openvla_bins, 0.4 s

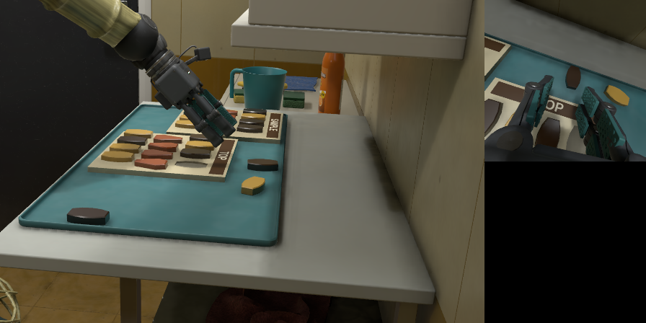R -41 -64 1166, 67 71 21, -4 31 -95, 47. Camera 390, 5 -95 -32

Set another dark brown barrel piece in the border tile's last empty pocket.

184 145 122 129 119 127 108
